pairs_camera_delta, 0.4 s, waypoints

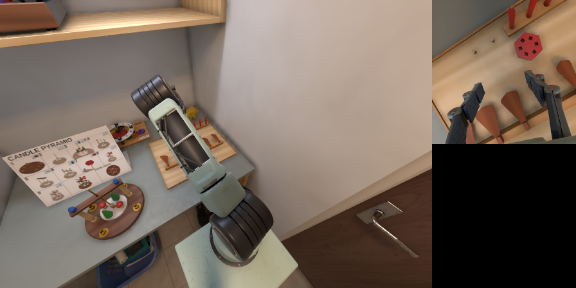R -220 -60 965, -8 45 89, 96 -19 18, 82. Base. Camera 789, 0 -67 -74

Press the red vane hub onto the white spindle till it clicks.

position x=+52 y=-36 z=+87 rotation rx=-0.7 ry=+0.4 rz=-0.4 | base forward=+0 left=+0 turn_left=+0.0
